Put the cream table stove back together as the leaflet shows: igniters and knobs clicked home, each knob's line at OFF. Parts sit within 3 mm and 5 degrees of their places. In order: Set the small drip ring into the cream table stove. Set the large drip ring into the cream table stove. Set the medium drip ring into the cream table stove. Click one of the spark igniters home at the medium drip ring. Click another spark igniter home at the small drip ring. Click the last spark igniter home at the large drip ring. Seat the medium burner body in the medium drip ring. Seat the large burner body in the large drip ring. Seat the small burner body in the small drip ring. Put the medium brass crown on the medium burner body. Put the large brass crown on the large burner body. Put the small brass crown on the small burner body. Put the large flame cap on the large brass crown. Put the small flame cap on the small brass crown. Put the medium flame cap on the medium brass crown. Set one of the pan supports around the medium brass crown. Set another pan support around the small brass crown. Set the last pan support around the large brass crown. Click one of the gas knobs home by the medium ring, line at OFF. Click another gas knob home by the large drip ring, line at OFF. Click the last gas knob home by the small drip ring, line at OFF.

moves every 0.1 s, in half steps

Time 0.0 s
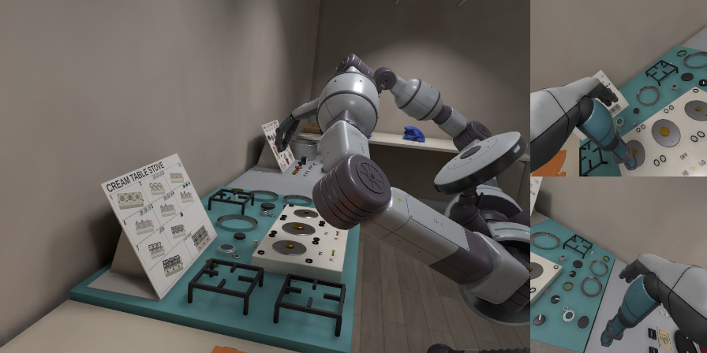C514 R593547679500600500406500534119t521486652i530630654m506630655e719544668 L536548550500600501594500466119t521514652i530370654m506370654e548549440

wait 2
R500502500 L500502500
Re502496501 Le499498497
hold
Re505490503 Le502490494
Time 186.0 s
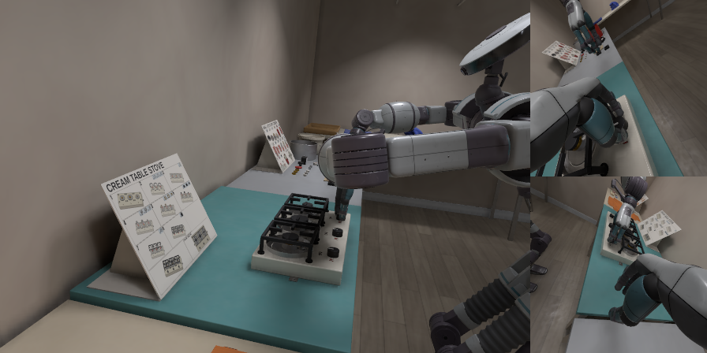C514 R604594686500600501444501417041t521527653i530589655m506589654e724522721 L582612602502600500484500401029t522468654i531419655m506420654e556538466

L500490500t500507499i499491499m500491500
L500480500t500506500i499493500
L499468497t500502500m500496501
L498444489e501462484
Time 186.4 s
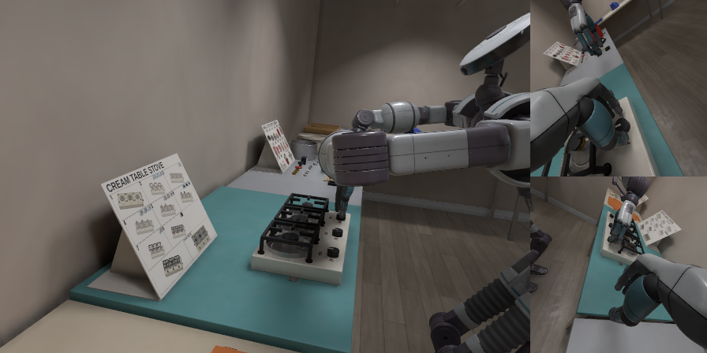C514 R604594686500600501444501417041t521527653i530589655m506589654e724523721 L581608602502600500484500401043t521474653i530411655m505411654e556536465

L495422475i500501500e506446470
L488408446500496500500t500499500
L482412417500494500500
L475432391500494500500
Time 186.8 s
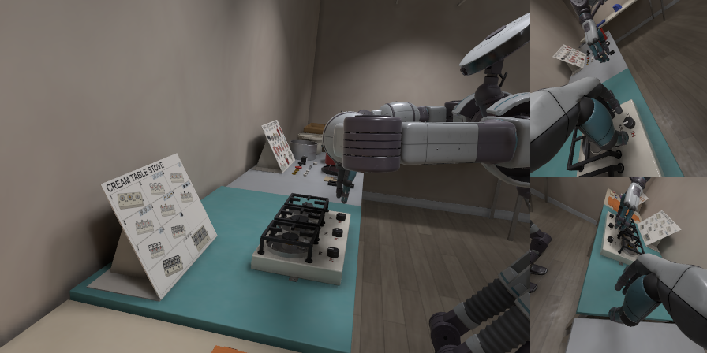C514 R604594687500600500444500417041t521527653i530589655m506589654e724523721 L579592592501600500486500401041t522473653i530411655m505411655e560526454

L472458379498494499500e565478380
L470482373499492497500e578488376
L470494373498492499500e585496383
L473502373498494499500e591504388
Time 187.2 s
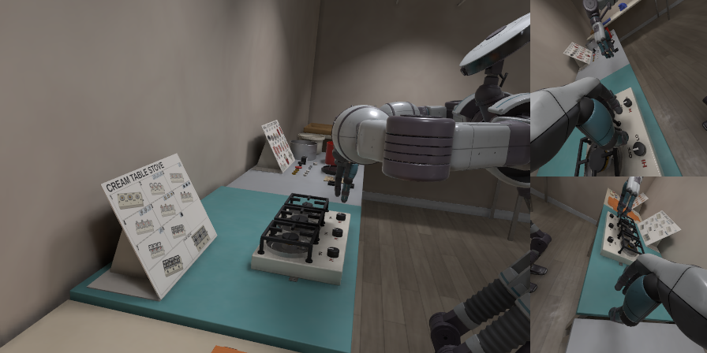C514 R604594686500600501444501417041t521527653i530589655m506589654e724523721 L573586568501600501491501400041t522473653i530411655m505411655e575523428

L472500374498494499500e596502396
L472502372498492499500e601502402
L470500373498492499500e604502409
L472504372498492499500e604504423
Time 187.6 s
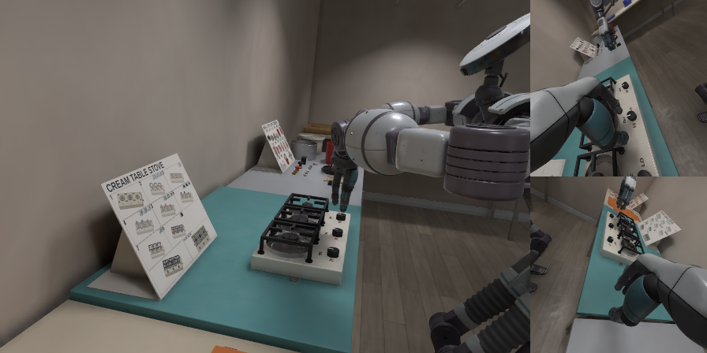C514 R604594686500600501444501417041t521527653i530589655m506589654e724523721 L567586542501600501496501400041t522473653i530411655m505411655e595524408

L470502373498492499500
L470500373498492499500
L472504372498494499500
L470500373497494501500
